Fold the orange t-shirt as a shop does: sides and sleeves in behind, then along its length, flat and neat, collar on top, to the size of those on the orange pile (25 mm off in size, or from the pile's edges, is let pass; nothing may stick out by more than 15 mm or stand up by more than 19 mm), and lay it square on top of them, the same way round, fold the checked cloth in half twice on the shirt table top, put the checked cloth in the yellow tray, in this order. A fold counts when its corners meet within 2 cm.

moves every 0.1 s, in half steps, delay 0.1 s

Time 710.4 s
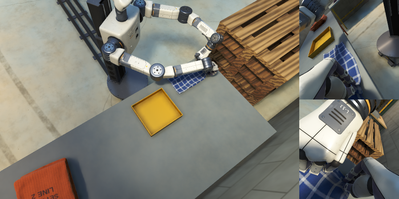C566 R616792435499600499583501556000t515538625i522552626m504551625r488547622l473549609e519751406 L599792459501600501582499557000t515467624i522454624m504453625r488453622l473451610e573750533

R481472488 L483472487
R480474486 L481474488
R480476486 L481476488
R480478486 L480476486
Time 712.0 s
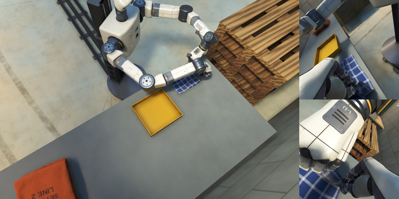C566 R597778422499600499583501556000t515538625i522552626m504551625r488547622l473549609e504746383 L581777446500600501582499557000t515467624i522454624m504453625r488453622l473451610e572744529

R491498493 L491498493
L496500498
hold
hold
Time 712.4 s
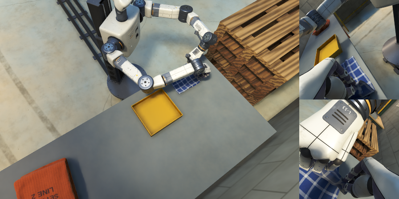C566 R596777421499600499583501556000t515538625i522552626m504551625r488547622l473549609e502746381 L580777445500600501582499557000t515467624i522454624m504453625r488453622l473451610e572744529

hold
R496500498 L496500498e499492503
R490500494 L490500494
R485500490 L485500490499500498500
R481500488 L480500486t502481494
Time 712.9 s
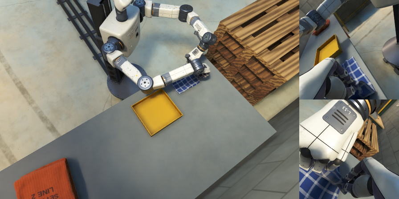C566 R595777420499600499583501556000t515538625i522552626m504551625r488547622l473549609e501746380 L578777444500600501582499557000t515467624i522454624m504453625r488453622l473451610e572743529

R476500484 L475500485
R471500482 L470500481
R469504479502498499500 L467504480
R469506479 L469508479
